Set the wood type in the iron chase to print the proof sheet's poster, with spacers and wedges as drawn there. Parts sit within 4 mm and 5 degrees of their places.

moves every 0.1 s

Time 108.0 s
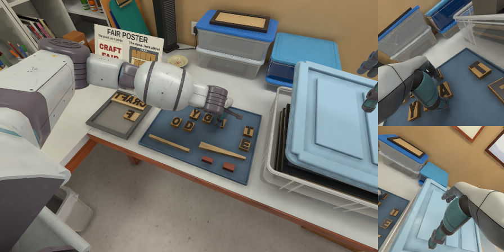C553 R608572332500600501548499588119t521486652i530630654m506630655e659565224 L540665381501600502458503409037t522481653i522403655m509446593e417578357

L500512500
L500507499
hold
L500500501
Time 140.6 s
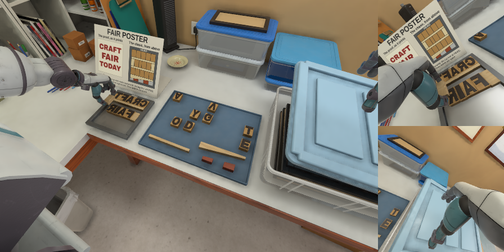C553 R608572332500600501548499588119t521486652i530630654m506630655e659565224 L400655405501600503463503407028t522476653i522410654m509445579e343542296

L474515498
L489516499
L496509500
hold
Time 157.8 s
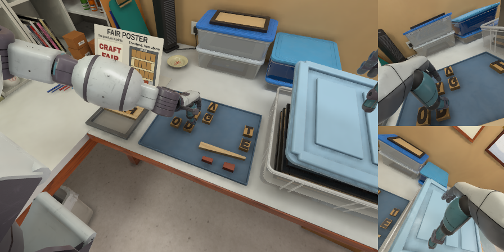C553 R608572332500600501548499588119t521486652i530630654m506630655e659565224 L513655380525597506469514406037t522482653i522403655m509446593e386560346

L560498488497502497500e547510525
L558500487496502497500e548511522
L559499488496502497500e549510520
L559500488497501497500e550510518
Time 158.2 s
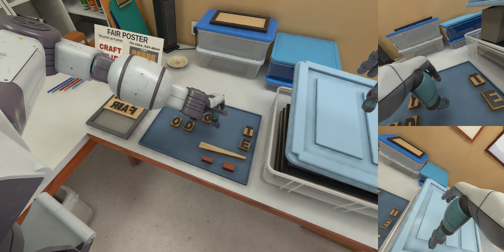C553 R608572332500600501548499588119t521486652i530630654m506630655e659565224 L539655375529596500467510406037t522482653i522403655m509446593e407564356

L559499488497501497500e551510515
L558499488497502497500e550509512
L554502488497502497500e547510509
L540507491498501497500e536511505
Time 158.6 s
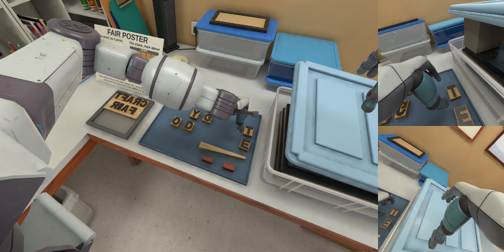C553 R608572332500600501548499588119t521486652i530630654m506630655e659565224 L564655370533594495465507407037t522482653i522403655m509446593e428569362

L524511495499500498500
L510508498
hold
hold
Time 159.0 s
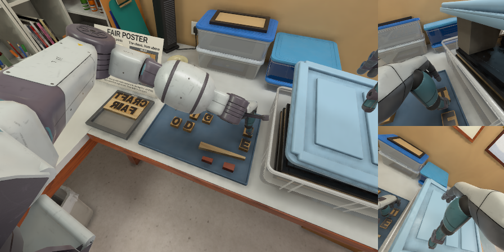C553 R608572332500600501548499588119t521486652i530630654m506630655e659565224 L571658369534594494465506406037t522482653i522403655m509446593e435571362

L500500500
hold
hold
L499507501
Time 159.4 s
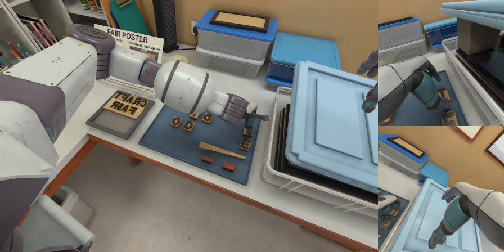C553 R608572332500600501548499588119t521486652i530630654m506630655e659565224 L571658369535594494465507406037t522482653i522403655m509446593e435572362

L499515502499501500500
L499518501
L499517501e502508498
L500515500e503507499
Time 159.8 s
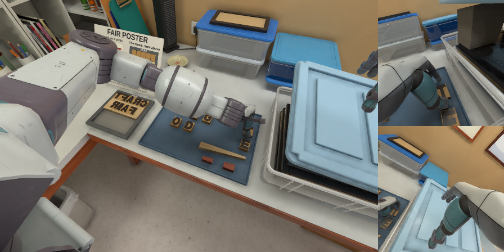C553 R608572332500600501548499588119t521486652i530630654m506630655e659565224 L571664369534594493464506407037t522482653i522403655m509446593e435575361

L500513500e503507499
L500508500e501505499
L500502500e500501499
hold
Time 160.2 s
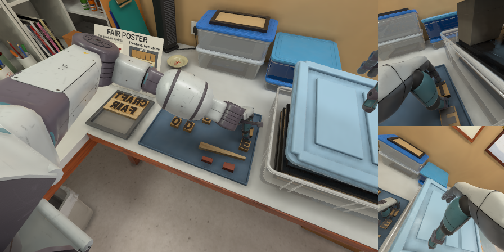C553 R608572332500600501548499588119t521486652i530630654m506630655e659564224 L570668369534594493464506407037t522482653i522403655m509446593e436577361

hold
Lt500499500i500502500
Lt499495500i500505500
Li500505500
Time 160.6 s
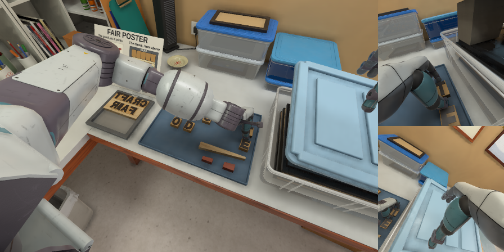C553 R608572332500600501548499588119t521486652i530630654m506630655e659565224 L571668369534594493464506407035t522481653i522405655m509446593e436577361

L500500500i500505500
Lt500496500i500505500
Lt500496500
Lt501498499
Lt501494499i501507499m500500497
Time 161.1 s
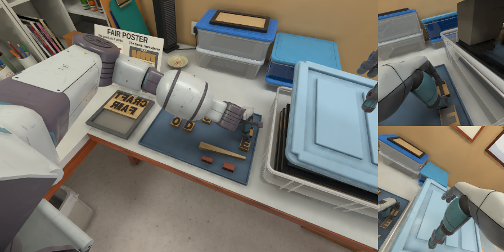C553 R608572332500600501548499588119t521486652i530630654m506630655e659565224 L571668369535594493464506407029t521477653i522409655m509446593e436577361

Lt501489498i502512498m500501496
hold
L500498500t501487498i502513497m500500496
L500488500m500500496
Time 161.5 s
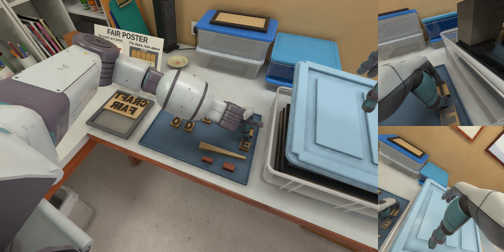C553 R608572332500600501548499588119t521486652i530630654m506630655e659565224 L570667369534594493464506407028t521477653i522411655m509446588e436577361

L498477501i501512498m500500496
L488471502m500500496e484481503
L473473502e471478500
L456482504m500500496e456482495
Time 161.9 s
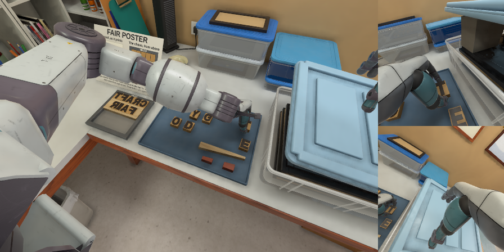C553 R608572332500600501548499588119t521486652i530630654m506630655e659565224 L565657369534594493465506407028t521476653i522410655m509446583e428570361

L444492506e445487489
L438501505m500499497e440490484
L438500506500501500500e440488480
L438500506e441487477
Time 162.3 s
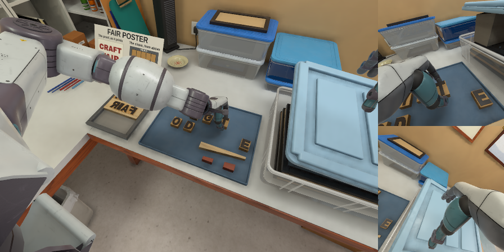C553 R608572332500600501548499588119t521486652i530630654m506630655e659565224 L537655372535594493464507407028t521476653i522410655m509445580e404565355

L438500505m500499499e443487474
L439499505e445487470
L439499506e447485467
L438500506e450484465
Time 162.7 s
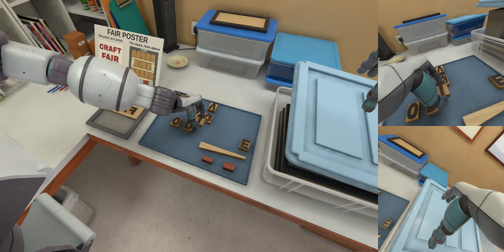C553 R608572332500600501548499588119t521486652i530630654m506630655e659565224 L514655374535594493464507407029t521476653i522410655m509444579e380559342

L438501505
L439499505499501500500
L439499506
L438500506
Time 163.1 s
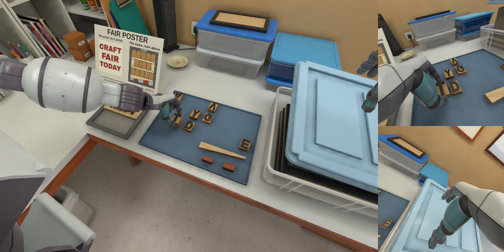C553 R608572332500600501548499588119t521486652i530630654m506630655e659565224 L487655375535594493463506407029t521476653i522410655m509444579e361553324

L438500506
L438499505
L439499505
L439500506e477488461
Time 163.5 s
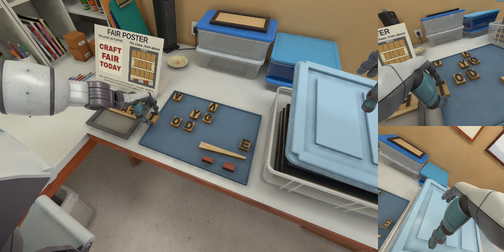C553 R608572332500600501548499588119t521486652i530630654m506630655e659565224 L457654377535594493463506407029t521476653i522410655m509444579e347548306

L441500506e481489464
L448501504
L457502503499501500500
L463505503
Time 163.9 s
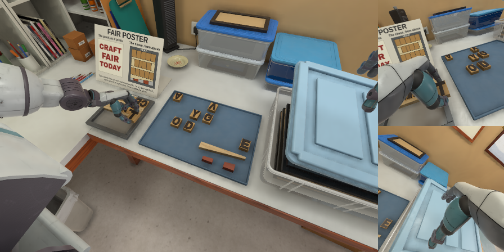C553 R608572332500600501548499588119t521486652i530630654m506630655e659565224 L436655379535593492463506407029t521476653i522410655m509444579e342542294

L473511503
L483516502500500501500
L492512501
hold
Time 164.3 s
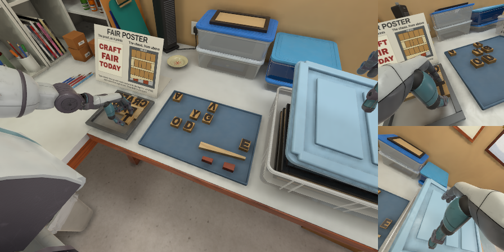C553 R608572332500600501548499588119t521486652i530630654m506630655e659565224 L429660379534594492463506407029t521476653i522410655m509444579e342539294

L499500500
hold
hold
L499502501502500500500
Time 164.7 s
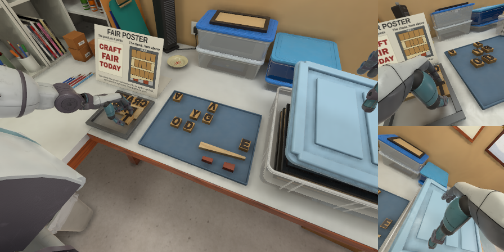C553 R608572332500600501548499588119t521486652i530630654m506630655e659565224 L429660379534594492463506407029t521476653i522410655m509444579e342539295

L498504501503500499500
L499504500504500498500
L498504499504500498500
L498503499504499498500
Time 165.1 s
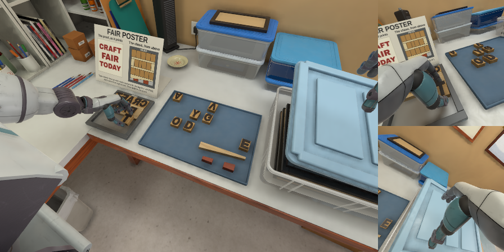C553 R608572332500600501548499588119t521486652i530630654m506630655e659565224 L428661379536593497463511408029t521476653i522410655m509444579e341542292

L499504499504499498500
L500504499504500498500
L500505499505500498500
L500505499505500498500
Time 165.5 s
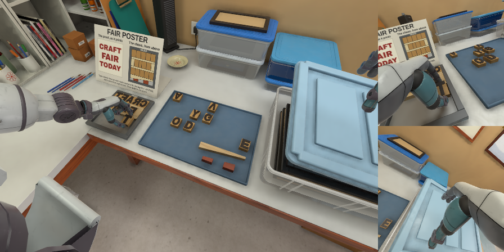C553 R608572332500600501548499588119t521486652i530630654m506630655e659565224 L428663379538592503463518409029t521476653i522410655m509444579e339550286

L500505499505500498500
L500505498504500498500
L501505498503500498500
L502505499503500499500
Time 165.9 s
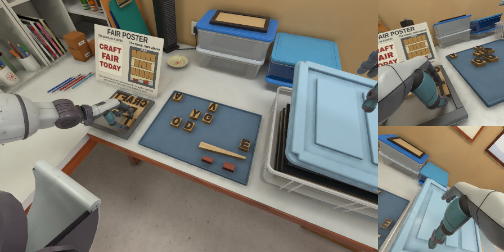C553 R608572332500600501548499588119t521486652i530630654m506630655e659565224 L429665379540591508464524410029t521476653i522410655m509444579e338558280

L502504500
hold
L500501500
hold
hold
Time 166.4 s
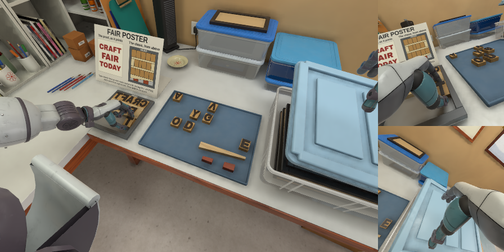C553 R608572332500600501548499588119t521486652i530630654m506630655e659565224 L430667379541591509464525410029t521477653i522410655m509444579e337562278

Lt500491499i501509499
Lt500497500i500503500
Lt500501500i500499500
hold
Lt500501500i500499500
Li500499500
Lt500503500i499497500
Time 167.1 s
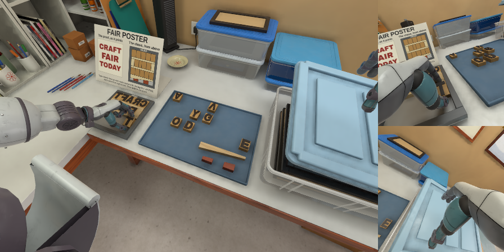C553 R608572332500600501548499588119t521486652i530630654m506630655e659565224 L430667379541591509464525410032t521479653i522408655m509444579e337562278

Lt501505500i500494500m500501504
Lt501504500m500501508
Lt500501500m500502509
Lm500500508
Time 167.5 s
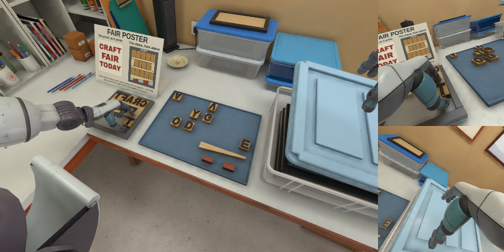C553 R608572332500600501548499588119t521486652i530630654m506630655e659565224 L430667379541591509464525410037t522482653i522403655m509446586e337562278

Lm500500506
hold
Lm500500502e500497503
Lm500500501
